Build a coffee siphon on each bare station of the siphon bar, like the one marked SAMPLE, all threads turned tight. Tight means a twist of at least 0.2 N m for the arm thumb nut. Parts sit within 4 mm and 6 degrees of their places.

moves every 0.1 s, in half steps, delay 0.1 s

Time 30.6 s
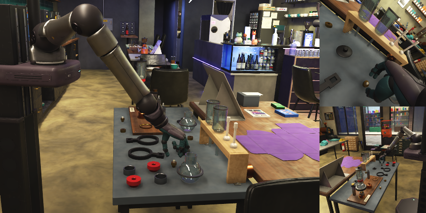C516 R517628528500600500599500515034t515522624i524570625m506571625r491540566l479539559e442506498

R500542504500502500500i500496500m500496500
R499536502m500496500
R497528501t500502500m500499500
R498516499500500500500t500508499i499496499m500496499r499501498l500500498
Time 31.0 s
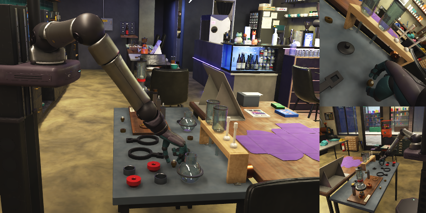C516 R517635529500600500599500514026t516526624i524567625m506568625r491540566l479539559e443512498

Rt500501500i500499500m500499500r499500500l499500500
Rt500506499i499497499m500496499r500500499l500500499
Rt499501501i500497501m500496501r500500502l500500501
Rr500500501
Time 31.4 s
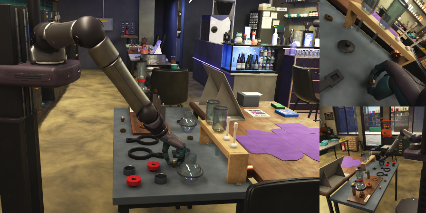C516 R517636528500600500599500514018t515531624i523563625m506564625r490540565l479539558e443513498

Rt500496500i501496500m500502500
Rt500497500i500494500
Ri500494500
Ri500494500
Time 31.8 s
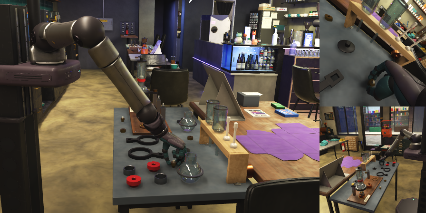C516 R517636528500600500599500514019t515527624i524558626m506566625r490540566l478539559e443513498

Ri500493499
Rt500505499i500497499m500499500
Rt501511498i499496498m500496499r500500498l501500498
Rt500505500i500498500m500496500r500500501l501500500
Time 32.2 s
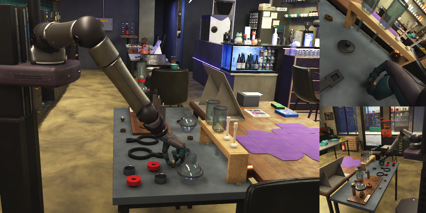C516 R517636528500600500599500514012t515532624i524552625m506565625r490540565l479539559e443513498

Rt500500501m500496501r500500501
Rt500501500i500501500m500499500r500500501l500500501
Rt501509497i499498498m500497498r500500497l500500498
Rt501514495i498496498m499496497
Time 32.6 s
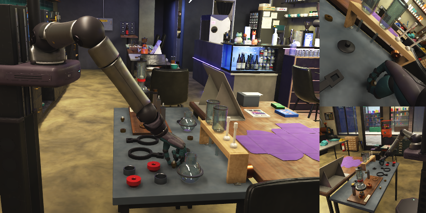C516 R517636528500600500599500514009t516533624i523550624m507564625r490540565l479539559e443513498

Rm499494497r500500497l501500497
Rt500509497i499496499m500495498r500500497l501501497
Rt501508498i499495498m500496499r500500497
Rt500496503i501501501m501501503r500500504l500500504
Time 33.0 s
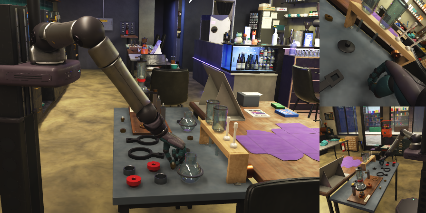C516 R517636528500600500599500514000t515541621i523549624m506557622r490540561l479540555e443513498

Rt500497503m500501503l500499505
Rt500499502m500499502
Rt500503500m500496500
Rt500487500i501518501m500510500
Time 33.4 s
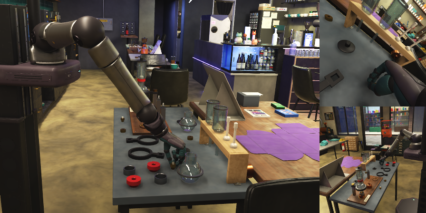C516 R517636528500600500599500514000t515539624i523551625m506557625r490540566l479539560e443513498

Rt500483500m500515500
Ri500514500
Ri499508499
hold
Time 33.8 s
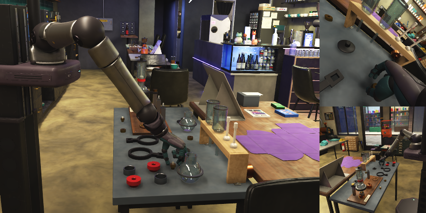C516 R517636528500600500599500514032t515523624i524569626m506571625r490540566l479539560e443513498

hold
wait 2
R497498497
R496498489
R494498480
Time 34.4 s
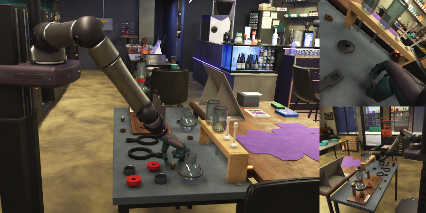C516 R517636528500600500599500514034t515522624i523572625m506572625r490540566l479539560e443513497

R493498477
R494498480
R495498487
hold
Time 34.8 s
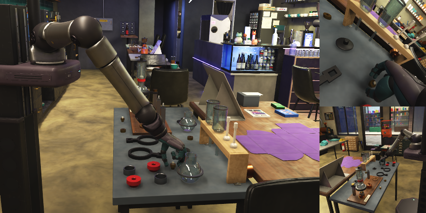C516 R516636525500600500599500514034t515522624i523572625m506572625r490540566l479539560e441513496

hold
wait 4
R498498499t500503500i500499500m500499500
R499498497t500509499i500496500m500496499r500501498l500500498
Rt500505500m500495500r500501500l500500499
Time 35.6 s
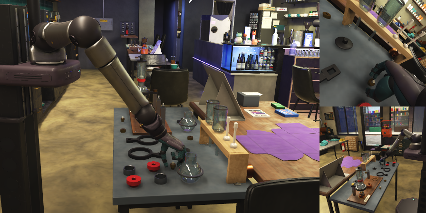C516 R516636524500600500599500514032t515524624i523571625m506571625r490540566l479539560e441513496

Rt499500500i501500500m500499500l500500501
Rt500507498i500496499m500497499r500500499l501500500
Rt500503500i500496500m500496500r500499500l500500501
hold
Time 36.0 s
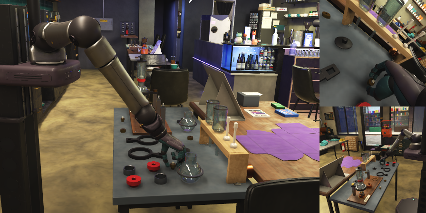C516 R516635524500600500599500514021t515531623i524567625m506567624r490541565l479539559e441513496

Rt500500501i500497501m500497501r500500501
Rt500502500i500499500m500499500
Rt501512497i499494498m500495498r500501498l501500498
Rt502520493i499491497m500491496r500500497
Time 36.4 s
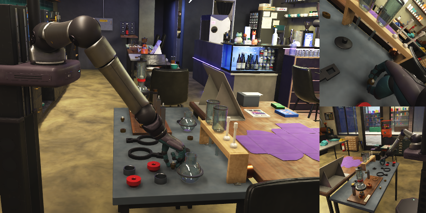C516 R516635524500600500599500514016t515532624i523563625m506563625r490540566l479539560e441513496

Rt502517494r500500497l501500497
Rr500500497l501500497
Rt501514496r500500497
Rt501513496r500500497l500500498
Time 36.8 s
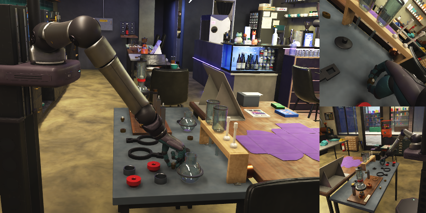C516 R516636524500600500599500514014t515534623i524563625m507563625r490540561l479539556e441513496

Rt501512496m499493497r500500497l500500498
Rt501512496i499494498m499494498l500500498
Rt501510497r500501497l500501498
R497492501i499495499m500495499l500501498
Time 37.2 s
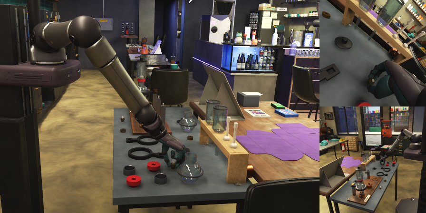C516 R516636524500600500599500514014t515533624i524563625m506562625r491540558l479539553e441513496

R497480501t501509498m500496499
R496462509500498500500t501508498r499501499l500501499
R492444523500494500500t501507498
R486440553500488500500t501506498i499497499m501497499r499501499l500501499
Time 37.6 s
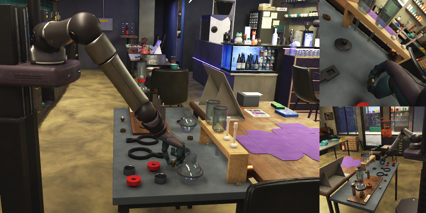C516 R516631525500600500599500515015t515533624i524563625m506562625r490542557l478541552e441508497

R479448587500484500500t500504499m501498499r500502499
R471462616500482500500r500501500e516468522
R468472632500480500500m500498499r500500501l500500501
R465478635500478500500
